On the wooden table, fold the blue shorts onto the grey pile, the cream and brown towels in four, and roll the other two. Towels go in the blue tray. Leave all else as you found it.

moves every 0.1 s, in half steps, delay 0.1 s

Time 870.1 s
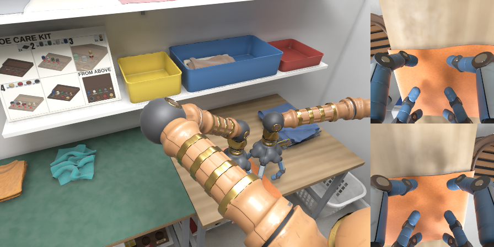C539 R589717426503600493458495409084t500448679i552500679m500552679r448500679e689622422 L553717413503600492410506542085t500552679i552500679m500448679r448500679e491588356

R477492568 L477492568e520514517
R477492568 L475492566e520518517
R475492566 L475492566504500501500e518522516
R477494568504500501500e456496501 L477494568e524528519
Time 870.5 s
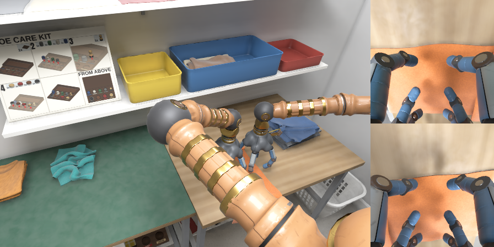C539 R584715442502600493457495410084t500448679i552500679m500552679r448500679e682621422 L548715429502600493410505543085t500552679i552500679m500448679r448500679e494591359

R475498569e449498499 L475500572e531536523
R474502573e442504498 L474504573e535540530
R475508575e432510496 L474508573e542544529
R475506575e428510492 L474506576e546546533
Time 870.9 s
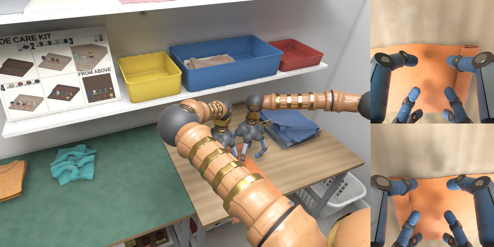C539 R578716459502600494457495410084t500448679i552500679m500552679r448500679e672621423 L542716445502600494410505543085t500552679i552500679m500448679r448500679e499597363

R474506573e421510488 L475506575e556550535
R475506566 L477504565e560546533
R485502537 L485502537
hold
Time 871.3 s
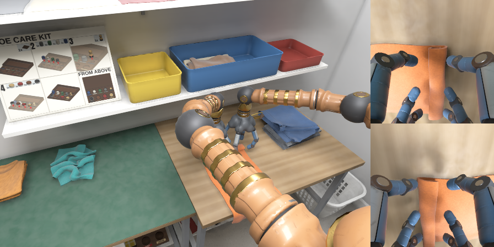C539 R572717474502600493457495410084t500447679i552500679m500552679r448500679e656622420 L536717461503600494410505543085t500552679i552500679m500448679r448500679e510606370

hold
hold
R501498499
hold
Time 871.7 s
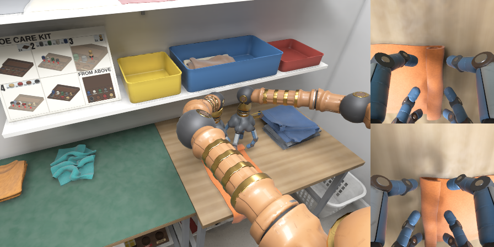C539 R572717474502600495457496410084t500447679i552500679m500552679r448500679e655622420 L536717461502600495410504543085t500552679i552500679m500448679r448500679e511606370

R499510499 L499510499
R494526497 L494524497
R493536496 L492534497
R492536497499500499500 L492538497499500499500
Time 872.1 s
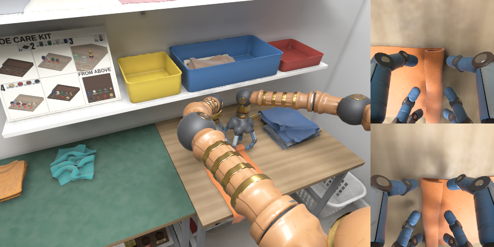C539 R571721475502600495457496410084t500447679i552500679m500552679r448500679e653624419 L535721461502600495410504543085t500552679i552500679m500448679r448500679e511609370

R494524497 L494528497
R499510496
hold
hold
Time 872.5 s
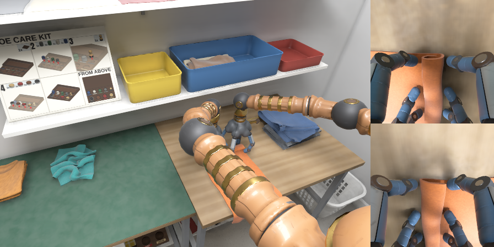C539 R570726475502600494457495410084t500447679i552500679m500552679r448500679e649627418 L534726461503600494410505543085t500552679i552500679m500448679r448499679e513614371

hold
hold
R501498496t500504500i496500500m500497500r503500500 Lt500496500i496500500m500503500r504500500
Rt500509500i491500500m500491500r509500500 L501498496t500490500i490500500m500509500r510500500
R501498496t500512500i488500500m500488500r512500500 Lt500487500i487500500m500512500r513500500
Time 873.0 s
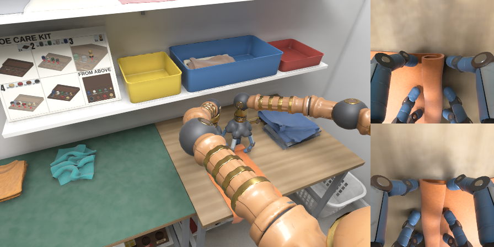C539 R570726475502600494457496410081t500450679i551500679m500550679r449500679e650627418 L534726461503600494410505543081t500550679i551500679m500449679r450500679e513614371

R501498496t500508500i492500500m500493500r508500500 L501496496499500501500t500494500i493500500m500511500r506501500
R501498496t500511496i483500494m500484494r516500494 Lt500495500i493500500m500505500r506501500
R503498494t500521491i469500486m500469486r530500486 L503498494t500494498i492500497m500506498r508500497
R501498496497500500500t500526487i463500480m500463480r536500481 Lt500485494i479500491m500518492r521500491
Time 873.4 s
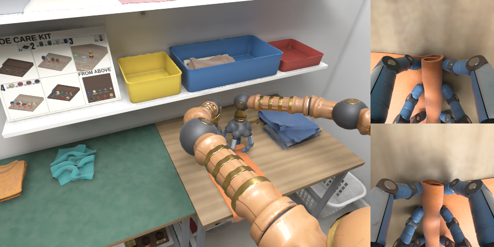C539 R570726474502600494457496410052t500463677i535500676m500535676r464500676e650627418 L534726461502600493410505543060t500539679i540500679m500460679r460500679e513614371

Rt500518492i476500488m500476488r524500488 Lt500480491i473500487m500526488r527500487
Rt500505499i494500499m499492498r508501498 L501498499499500499500t500489496i485500494m500515494r515500494
Rt500497504i504500506m498502504r499503504 Lt500499501i499500501m500501501r501500501
Rt500495505i507499507m498505505r496503505 L500498497t500504503i506502504m499493504r494499505
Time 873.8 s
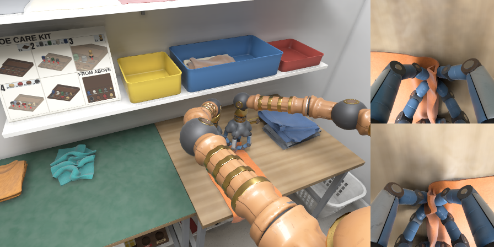C539 R570726474502600493457494410016t500480671i514501668m502516669r482497669e649628417 L534726461503600493410506543025t500524673i519498671m501480671r481501670e513614371

Rt500495504i508499506m498506504r494503504 Lt500504503i507502505m499493505r493499505
Rt500496503i507499504m499506504r495501503 Li506501504m500494504r494500504
Rt500497502i506500503m499505503r495501503 Lt500503502i505500503m500495503r495500503
Rt500497502i505500503m499505503r496500503
